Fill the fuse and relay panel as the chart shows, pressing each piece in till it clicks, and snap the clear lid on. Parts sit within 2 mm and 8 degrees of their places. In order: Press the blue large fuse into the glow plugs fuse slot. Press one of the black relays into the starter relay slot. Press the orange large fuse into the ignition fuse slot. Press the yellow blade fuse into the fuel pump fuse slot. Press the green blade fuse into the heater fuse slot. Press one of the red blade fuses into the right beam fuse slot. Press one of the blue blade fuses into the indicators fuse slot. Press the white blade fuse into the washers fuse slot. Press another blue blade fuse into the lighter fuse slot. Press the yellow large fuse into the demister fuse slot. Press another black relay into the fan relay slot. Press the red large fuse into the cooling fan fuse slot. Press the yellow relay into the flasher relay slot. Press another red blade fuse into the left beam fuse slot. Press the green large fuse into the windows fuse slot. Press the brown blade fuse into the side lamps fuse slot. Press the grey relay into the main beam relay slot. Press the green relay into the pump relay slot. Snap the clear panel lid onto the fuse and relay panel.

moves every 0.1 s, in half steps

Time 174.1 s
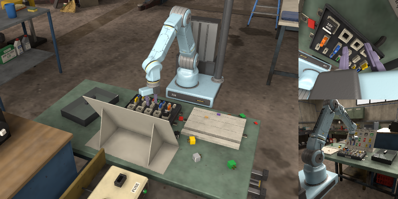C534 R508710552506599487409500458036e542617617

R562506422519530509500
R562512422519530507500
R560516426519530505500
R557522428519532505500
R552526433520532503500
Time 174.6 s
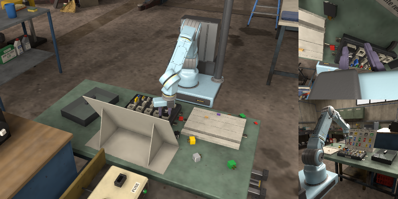C534 R524713532499600505401499485036e554629597

R547528440522532501500
R538528451522532501500
R534528459520532499500
R527530466521532497500
R521532471521532497500
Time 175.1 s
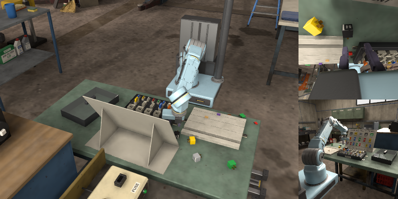C534 R534721519503597525401499516036e557650581

R517528478517528496500
R512518488511518496500
R505508495507510497500
hold
hold
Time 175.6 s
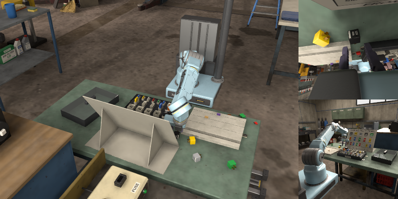C534 R537725515510594533405499531036e555661575

hold
R497512504
R497524506
R497530504
R498530502
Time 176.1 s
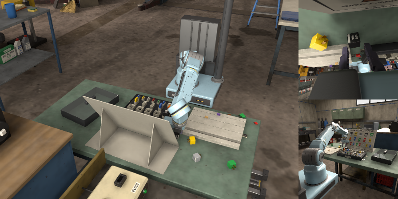C534 R537729516510594533405500531036e555661575

R500528500
R500520500
R500512500
R500506500
hold
